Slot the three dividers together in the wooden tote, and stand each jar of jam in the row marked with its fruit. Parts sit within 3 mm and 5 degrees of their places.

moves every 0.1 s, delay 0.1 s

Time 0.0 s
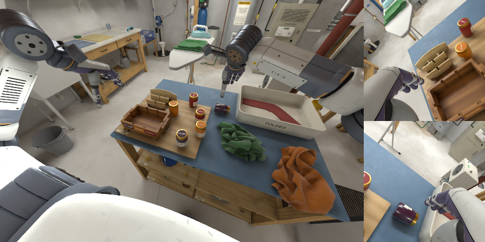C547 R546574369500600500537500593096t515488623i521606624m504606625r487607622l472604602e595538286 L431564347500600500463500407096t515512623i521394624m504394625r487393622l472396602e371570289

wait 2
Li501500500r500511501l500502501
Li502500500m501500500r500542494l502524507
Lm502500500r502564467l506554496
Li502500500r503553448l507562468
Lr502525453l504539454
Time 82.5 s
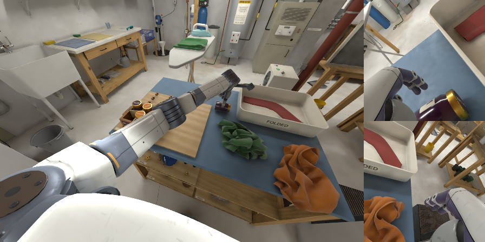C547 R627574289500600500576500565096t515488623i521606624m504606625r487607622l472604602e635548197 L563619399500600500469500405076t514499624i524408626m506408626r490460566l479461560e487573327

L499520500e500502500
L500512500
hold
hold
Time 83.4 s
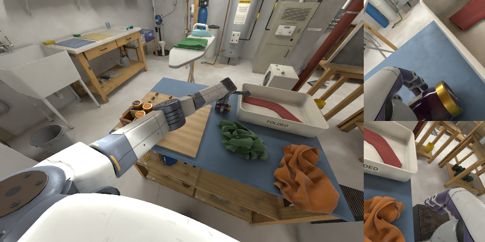C547 R627574289500600500576500565096t515488623i521606624m504606625r487607622l472604602e635548197 L563626399500600500469500405068t515495624i524411626m506413626r490460566l479461560e488574327

Lt500495500m500505500
Li500504500m500505500
Lt500496500i500504500m500505500
Lt500496500i500504500m500505500
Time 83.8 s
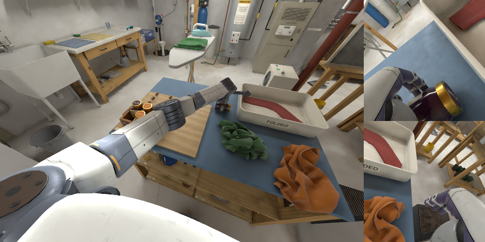C547 R627574289500600500576500565096t515488623i521606624m504606625r487607622l472604602e635548197 L563626399500600500469500405058t515490624i524415626m506418626r490460566l479461560e487574327

Lt500496500i500504500m500505500
Lt500501500i500504500m500500499
Li500504500
Li500505500
Lt500495500i500502500m500502500
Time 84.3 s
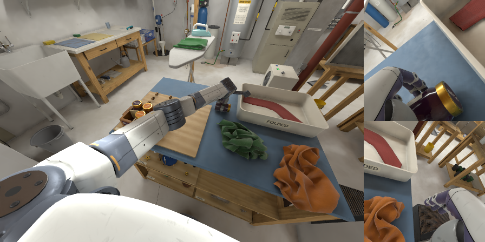C547 R627574289500600500576500565096t515488623i521606624m504606625r487607622l472604602e635548197 L563626399500600500469500405056t515491624i524420626m506419625r490460566l479461560e487574327

Lt501486499i500505499m500507499r500500498l500499498
Lt501477497i499509498m500511498r500500497l501500497
Lt501476496i499512498m500511497
L500495500t501476496i499513498m499513497r500500497l501500497
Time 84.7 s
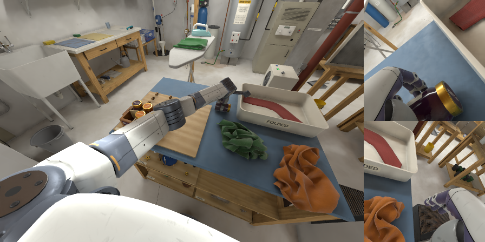C547 R627574289500600500576500565096t515488623i521606624m504606625r487607622l472604602e635548197 L563626399500600499469500405052t515488624i524421625m507421625r490460564l479461557e488574327

L500488500r500500497e496491505
L493480496501502500500l500500498e480493513
L481476489501504500500r500500497l500500498e458500519
L469478482500508500500
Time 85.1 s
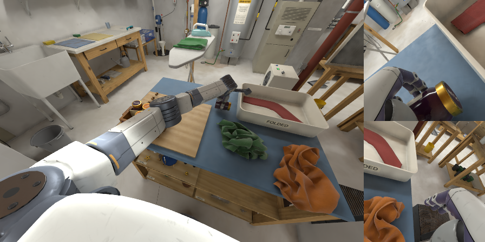C547 R627574289500600500576500565096t515488623i521606624m504606625r487607622l472604602e635548197 L560620397500600501466501406052t515488624i524421625m506421625r490460561l479461555e479573331

L460483476499517500500r500500497l500499498
L454488472499525500500e427518509
L451493470499528500500e428516503
L451495471500528500500t501476496r500499498l500499498e432510498
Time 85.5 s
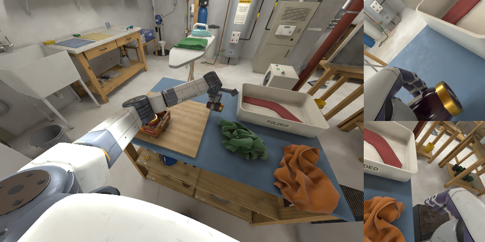C547 R627574289500600500576500565096t515488623i521606624m504606625r487607622l472604602e635548197 L542615386500600501440500420052t515488624i524421625m506421625r490460558l479460553e451579335

L451499471500529500500e435506494
L452504471499529500500e439504490
L453508472499527500500r499498499l500499499e445502487
L457508474499522500500
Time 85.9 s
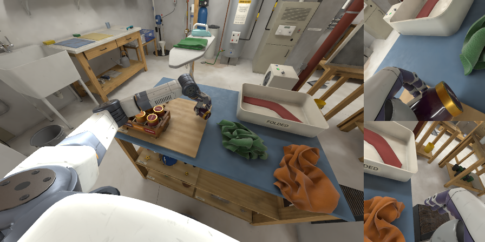C547 R627574289500600500576500565096t515488623i521606624m504606625r487607622l472604602e635548197 L522617374500600501414500450052t515488624i524421625m506421625r490459556l478459551e425581332

L468506481499513500500
L480504488
L491501495
hold
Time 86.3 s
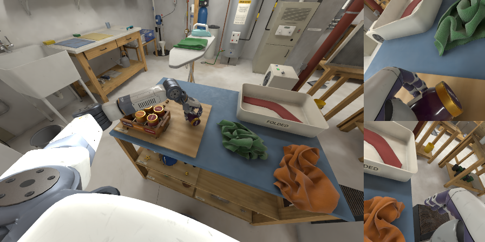C547 R627574289500600500576500565096t515488623i521606624m504606625r487607622l472604602e635548197 L513619368500600501408500460052t515488624i524421625m506421625r490458556l478458550e415581328

L500499500
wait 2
L500501500
L501503500
L501506500499501500500
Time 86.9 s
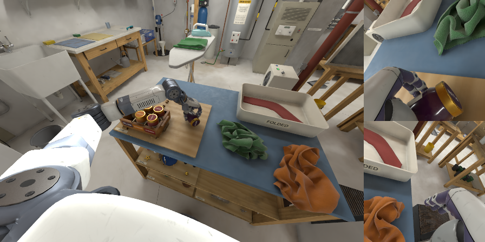C547 R627574289500600500576500565096t515488623i521606624m504606625r487607622l472604602e635548197 L513620368500600500408500460052t515488624i524421625m506421625r490458556l478458550e415581328

L501507500
L500506500
L500504500
L500502500
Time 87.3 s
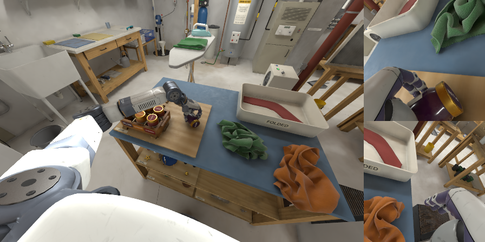C547 R627574289500600500576500565096t515488623i521606624m504606625r487607622l472604602e635548197 L513623368500600499408500461052t515488624i524421625m506421625r490458556l478458550e415582328

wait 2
Lt501483498i499509499m500509498r500499500
L500499500t500495500i500503500m500503500r500499500
L500498500t500501500i500499500m500499500r500501500
Lt500503500i500496500m500497500r500501500
Lt500505500i500494500m500494500l500500501
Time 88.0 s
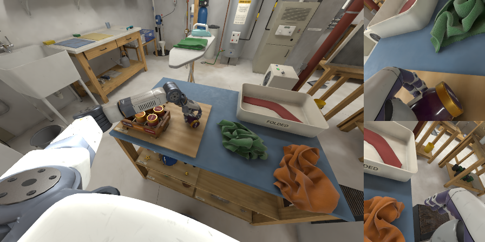C547 R627574289500600500576500565096t515488623i521606624m504606625r487607622l472604602e635548197 L513623368500600499408500461055t515490625i524420625m506420625r490458556l478458550e415583328

Lt500512500i500487500m500486500r500501502l500501503
Lt500509500i500490500m500489500r500501506
Lt500505500r500501505l501502506
Lm500499500l500501503
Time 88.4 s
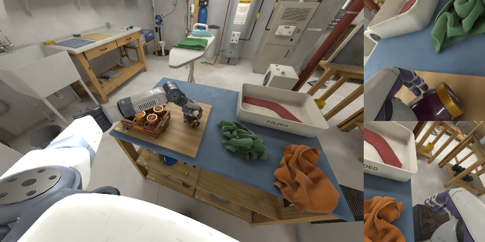C547 R627574289500600500576500565096t515488623i521606624m504606625r487607622l472604602e635548197 L513623368500600499408500461077t515500625i524408625m506408625r490459560l478459553e415582328

Lt500499500r500500502l501502503
Lr500500502l501501503
L500497500
L500490500r500500502
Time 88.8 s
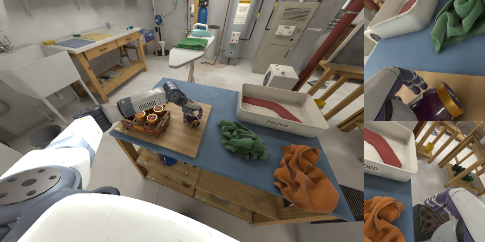C547 R627574289500600500576500565096t515488623i521606624m504606625r487607622l472604602e635548197 L513622368500600499408499461077t515499625i524408625m506407625r490459563l479461558e415582328

L500480499502500500500r500500502l500500501
L501470498505500502500r500500502
L501470497512500505500
L502481495520500509500r500500501
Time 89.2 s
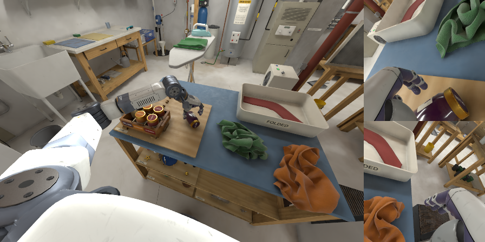C547 R627574289500600500576500565096t515488623i521606624m504606625r487607622l472604602e635548197 L513612368497600508408500461077t515499625i524408625m506407625r490460565l479461559e416578329

L503492493526500512500
L504495491529500513500
L504496491529500513500
L504498490528500512500
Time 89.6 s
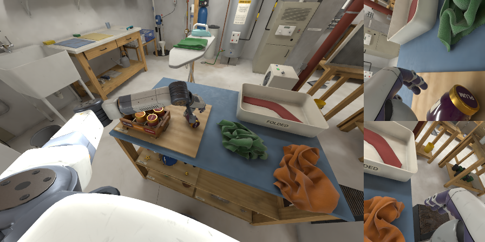C547 R627574289500600500576500565096t515488623i521606624m504606625r487607622l472604602e635548197 L513609366480587545408500460077t515499625i524408625m506407625r490460566l479461559e419578331

L504500491524500510500
L503502493516500507500e512503503
L502503496508500504500
hold
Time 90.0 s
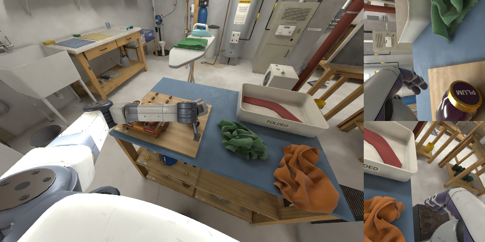C547 R627573289500600500576500565096t515488623i521606624m504606625r487607622l472604602e635548197 L515608364472571565408500460077t515499625i524408625m506407625r490460566l479461559e424579332

hold
hold
L500508500501500500500
L500518500
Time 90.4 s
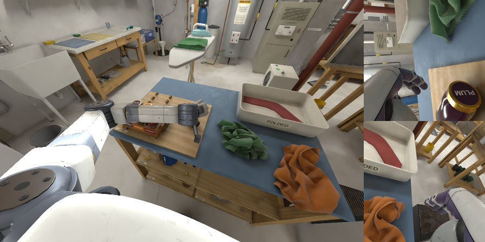C547 R627573289500600500576500565096t515488623i521606624m504606625r487607622l472604602e635548197 L515611364472570566408500460077t515499625i524408625m506407625r490460566l479461559e424580332

L500525500
L500527500
L500525500
L500521500
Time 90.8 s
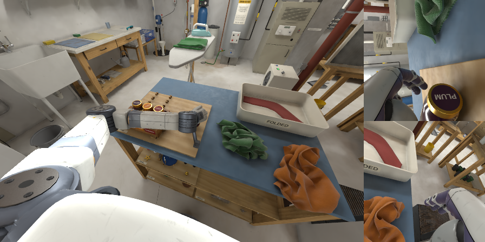C547 R627573289500600500576500565096t515488623i521606624m504606625r487607622l472604602e635548197 L515621364472570566408500460077t515499625i524408625m506407625r490460566l479461559e423585330

L500511500
hold
hold
Lt500496500i500505500m500505500
hold
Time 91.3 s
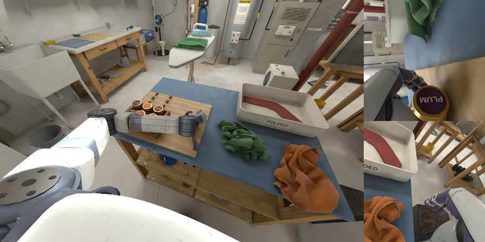C547 R627573289500600500576500565096t515488623i521606624m504606625r487607622l472604602e635548197 L515623364472570566408500460075t515499625i524408625m506408625r490460566l479461559e423586329

Lt500496500i500505500m500505500
Lt500496500i500505500m500505500
Lt500496500i500505500m500505500
Lt500496500i500505500m500505500
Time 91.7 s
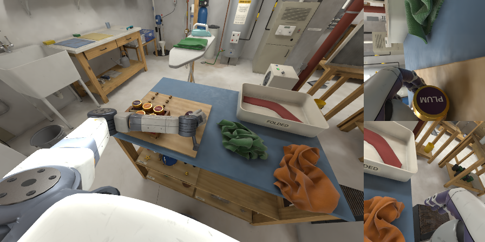C547 R627573289500600500576500565096t515488623i521606624m504606625r487607622l472604602e635548197 L515623364472570566408500460065t515494625i524415625m506414625r490460566l479461559e423586329

Lt500496500i500505500m500505500
Lt500496500i500505500m500505500
Lt500496500i500505500m500505500
Lt500496500i500501500m500499500
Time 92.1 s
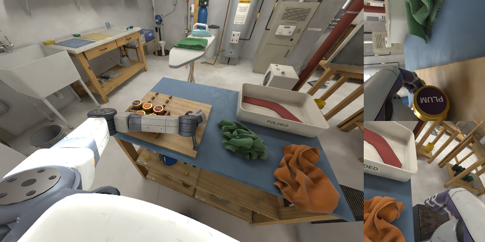C547 R627573289500600500576500565096t515488623i521606624m504606625r487607622l472604602e635548197 L515623364472570566408500460055t515490625i524420625m506420625r490460566l479461559e423586329

Lt500495500i500502500m500502500
Lt501486499i500506500m500506499r500500498l500499498
Lt502479497i499511499m500512497r500500497l501500497
Lt502478496i499512498m500512497l501499497
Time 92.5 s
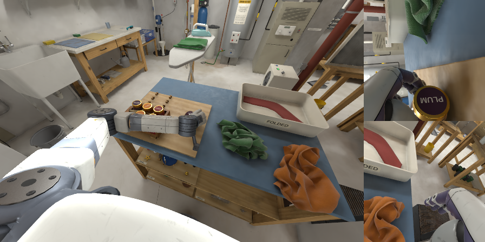C547 R627573289500600500576500565096t515488623i521606624m504606625r487607622l472604602e635548197 L515623364472570566408500460053t515488625i524421626m506420626r490460565l479461558e423586329

L500499500t502476496i499514498m500514497r500500497l501499497
L500493500r500500497
L500485502499500500500l500500498
L500477513494499497500t500476496r500500497l500500498e497483506
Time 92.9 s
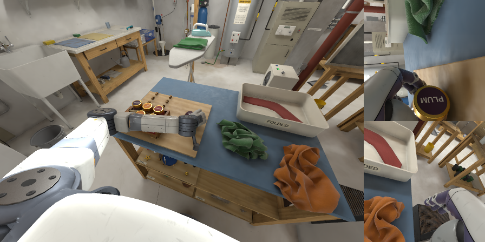C547 R627573289500600500576500565096t515488623i521606624m504606625r487607622l472604602e635548197 L514621364472570565408500460051t516488625i524422625m506421625r490460561l479460555e423585329

L499474524488498493500
L498477529481497488500i498512498r500499497l500499498
L498485525475496484500
L497490524472495483500
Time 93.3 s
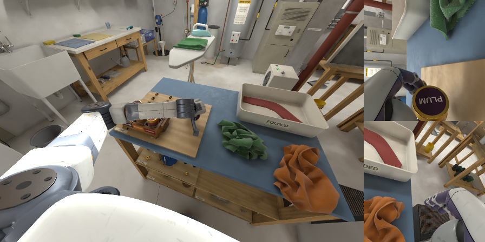C547 R627574289500600500576500565096t515488623i521606624m504606625r487607622l472604602e635548197 L514614373479585548410502457051t516488625i524422625m506421626r490459558l479459553e420578331

L497490525471495482500r499499498l500499499
L497492524472496482500
L497493525472496482500
L497495524472495482500
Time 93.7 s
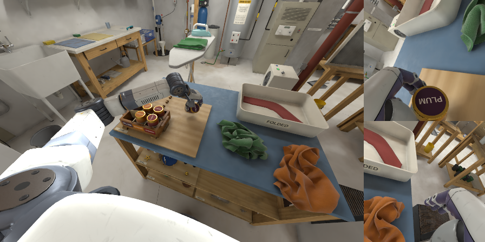C547 R627574289500600500576500565096t515488623i521606624m504606625r487607622l472604602e635548197 L514611381501600509414505450051t515488624i524422625m506421626r490458556l478458551e419577331

L497496525472495482500
L497499525472496483500
L497500525472496483500
L498503524473495484500
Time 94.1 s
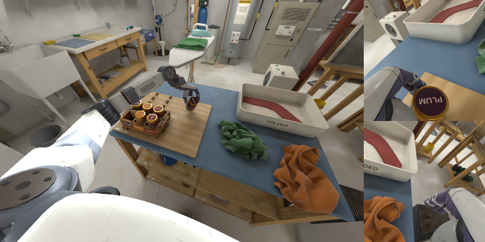C547 R627574289500600500576500565096t515488623i521606624m504606625r487607622l472604602e635548197 L514610390525592470418504443051t515488624i524422625m506421626r490458556l478458551e428580333

L498505523475495485500
L498507520483497489500
L498508517491498494500
L499505510
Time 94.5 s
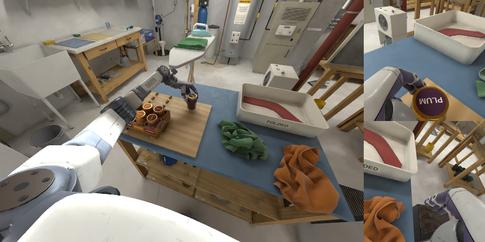C547 R627574289500600500576500565096t515488623i521606624m504606625r487607622l472604602e635548197 L514612398544572446422501438051t514488624i524422625m506421626r490458556l478458551e443578336

hold
hold
hold
hold
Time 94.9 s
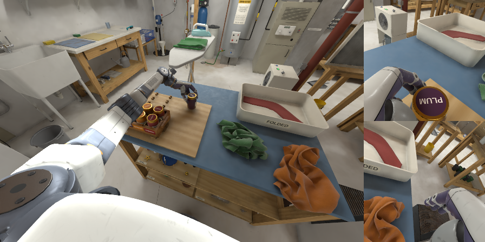C547 R627574289500600500576500565096t515488623i521606624m504606625r487607622l472604602e635548197 L514613400544571445422500437051t514488624i524422625m506421626r490458556l478458551e445577336

L500502499500500501500
L501503499501500502500t503476496r500499499
L501505499501500502500
L501505499501500502500
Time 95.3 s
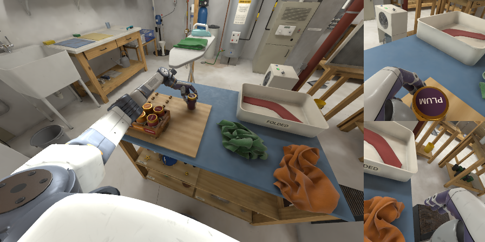C547 R627574289500600500576500565096t515488623i521606624m504606625r487607622l472604602e635548197 L514614400543573446422499437051t514488624i524422625m506421626r490458556l478458551e445577336

L501506499
L500504500
hold
hold
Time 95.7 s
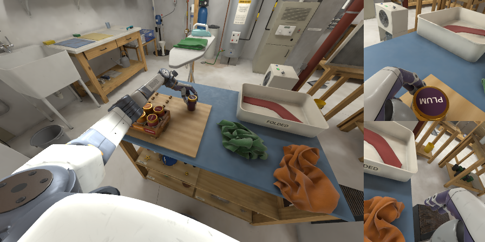C547 R627574289500600500576500565096t515488623i521606624m504606625r487607622l472604602e635548197 L514616400542573446422499437051t515488624i524422625m506421626r490457556l478458551e445578336

L500501500
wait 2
L500500500t501487499i499506500m500506499
L500499500t500501500i500501500m500501500
Lt500502500i500498500m500498500
Lt500504500i500496500m500496500
Lt500509500i500488500m500488500r500501502l500501502
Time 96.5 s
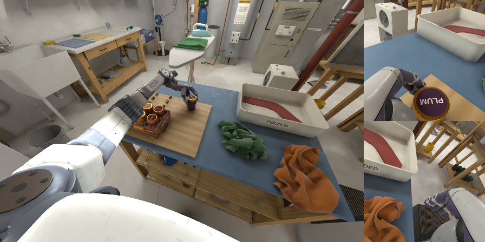C547 R627574289500600500576500565096t515488623i521606624m504606625r487607622l472604602e635548197 L514616400542573446422499437056t515491625i524420626m506419626r490457556l478458551e445578336

Lt500511500i500487500m500487500r500502506l500500503
Lt500507500m500491500r500501505l501502505
Lt500502500i500496500r500501503l500501503
Lt500499500r500500502l501502504
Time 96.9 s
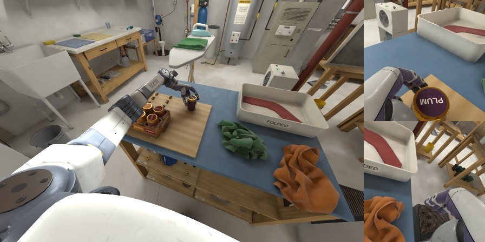C547 R627574289500600500576500565096t515488623i521606624m504606625r487607622l472604602e635548197 L514616400542573446422499437077t515500625i524407626m506407626r490459561l478460556e445578336

Lr500500502
Li500501500r500500502l501501503
L500497500t500496500i500503500m500503500r500500504l500500502
L500490500
L500481500502501501500t500495500i500501500r500500502
L500473499506502503500t500499500i500501500
